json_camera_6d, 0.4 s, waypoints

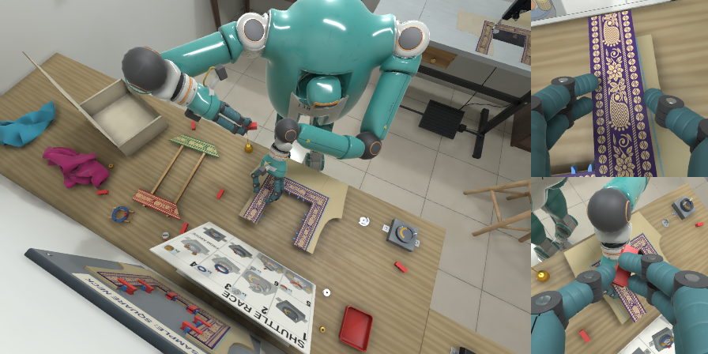R -56 -134 590, 67 23 71, 44 64 -63, 5, tips 0 -12 146, 12 7 146, -12 13 147. L -7 56 814, -30 82 49, -77 -51 38, 41, tips 0 30 146, 12 -26 146, -12 -30 147. Base. Camera 858, 0 -41 -91
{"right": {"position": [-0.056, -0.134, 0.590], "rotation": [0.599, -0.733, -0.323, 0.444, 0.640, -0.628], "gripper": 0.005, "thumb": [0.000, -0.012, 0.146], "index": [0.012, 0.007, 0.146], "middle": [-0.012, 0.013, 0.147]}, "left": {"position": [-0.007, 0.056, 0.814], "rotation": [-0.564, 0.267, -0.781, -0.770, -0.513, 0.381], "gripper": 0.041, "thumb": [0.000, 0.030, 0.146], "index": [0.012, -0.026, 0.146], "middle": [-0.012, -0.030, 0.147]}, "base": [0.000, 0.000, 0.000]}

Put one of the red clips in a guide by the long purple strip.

{"right": {"position": [-0.055, -0.134, 0.589], "rotation": [0.607, -0.724, -0.327, 0.441, 0.650, -0.619], "gripper": 0.000, "thumb": [0.000, -0.009, 0.145], "index": [0.012, 0.007, 0.146], "middle": [-0.012, 0.009, 0.145]}, "left": {"position": [-0.030, 0.057, 0.835], "rotation": [-0.536, 0.292, -0.793, -0.800, -0.477, 0.365], "gripper": 0.026, "thumb": [0.000, 0.026, 0.145], "index": [0.012, -0.026, 0.146], "middle": [-0.012, -0.026, 0.146]}, "base": [0.000, 0.000, -0.001]}
